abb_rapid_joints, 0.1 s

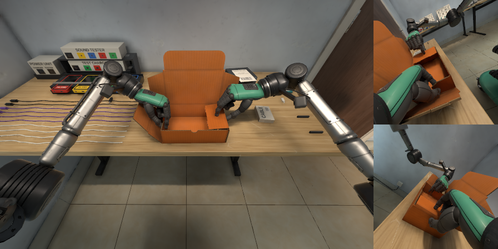R joints 61 37 -31 80 108 -83 -64, 564 -123 871, -2 44 -90, 1 90 44, 14, tips 15 27 124, 15 68 126, 7 43 74, -10 40 66, -22 39 59. L joints 64 22 -30 74 88 -97 -50, 550 82 835, -25 -19 -95, -5 98 -18, 0, tips 15 -42 124, 16 -54 125, 7 -45 63, -10 -43 55, -22 -42 51. Torso joints 155. Base. Head 0 31. Camera 194 0 1197, 71 0 -71, 0 -100 0
T_ROB_R: MoveAbsJ [60.8,36.5,-31.0,80.0,108.5,-82.9,-64.2], vmax, fine, tool0;
T_ROB_R: g_MoveTo 14.0;
T_ROB_R: Set_thumb [15.3,26.5,123.9];
T_ROB_R: Set_index [14.6,67.6,125.7];
T_ROB_R: Set_middle [6.5,43.4,74.4];
T_ROB_R: Set_ring [-9.9,40.0,65.8];
T_ROB_R: Set_little [-21.6,39.4,59.0];
T_ROB_L: MoveAbsJ [63.9,22.1,-30.0,73.5,88.4,-96.9,-49.5], vmax, fine, tool0;
T_ROB_L: g_MoveTo 0.0;
T_ROB_L: Set_thumb [14.8,-42.0,123.7];
T_ROB_L: Set_index [16.3,-53.8,125.4];
T_ROB_L: Set_middle [6.6,-44.9,63.0];
T_ROB_L: Set_ring [-10.1,-43.4,55.5];
T_ROB_L: Set_little [-21.9,-41.8,51.1];
Set_torso [155.5];
Set_base [0.0,0.0,0.0];
Set_head [0.1,31.0];

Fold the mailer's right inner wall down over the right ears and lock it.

T_ROB_R: MoveAbsJ [67.3,36.5,-38.2,82.9,98.3,-85.2,-56.8], vmax, fine, tool0;
T_ROB_R: g_MoveTo 13.3;
T_ROB_R: Set_thumb [15.3,26.8,123.9];
T_ROB_R: Set_index [14.3,67.1,125.9];
T_ROB_R: Set_middle [6.6,44.0,73.9];
T_ROB_R: Set_ring [-10.0,39.9,65.8];
T_ROB_R: Set_little [-21.4,39.4,59.0];
T_ROB_L: MoveAbsJ [63.5,22.2,-30.0,73.4,88.4,-96.8,-49.6], vmax, fine, tool0;
T_ROB_L: Set_thumb [17.7,-62.6,114.9];
T_ROB_L: Set_index [20.9,-31.7,115.3];
T_ROB_L: Set_middle [6.6,-44.8,62.8];
T_ROB_L: Set_ring [-10.2,-43.7,55.3];
T_ROB_L: Set_little [-21.5,-41.8,51.1];
Set_base [0.0,0.1,0.0];
